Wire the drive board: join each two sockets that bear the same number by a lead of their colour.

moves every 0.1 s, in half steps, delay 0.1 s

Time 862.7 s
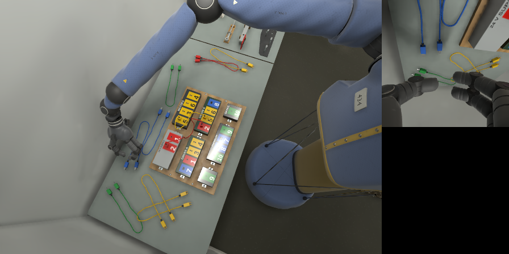C571 R417752300508580440596478484023t500477659i515522660m485522660e508632397

Re502526498
Re502526498
Re502526498
Re502528498
Re502528498
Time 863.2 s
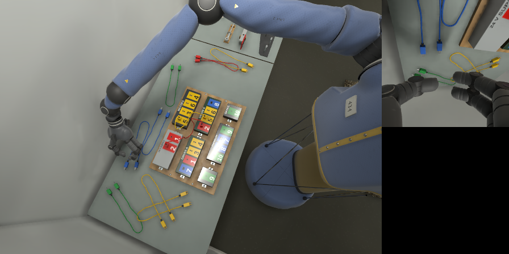C571 R417752300508580440596478484023t500477659i515522660m485522660e509636399

Re502528498
R504496497e502528498
Re502528498
Re501526496
Re501526496
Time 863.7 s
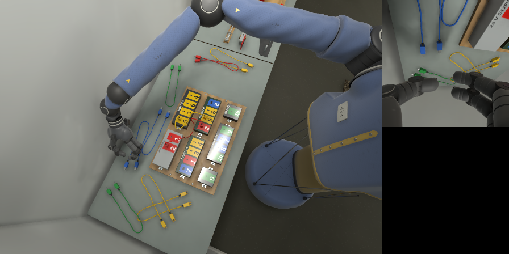C571 R417752300508580440596478484023t500477659i515522660m485522660e510641400

Re501526494
Re501526494
Re501526494
Re501526496
Re501524494
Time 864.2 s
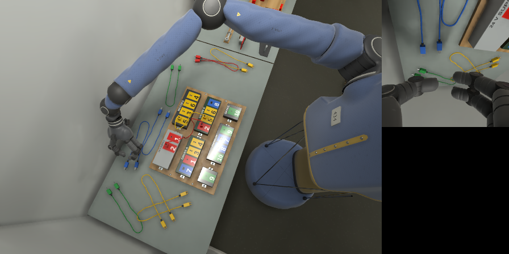C571 R417752300508580440596478484023t500477659i515522660m485522660e512645401

Re501524494
Re501524494
Re501524494
Re501524494
Re501526494
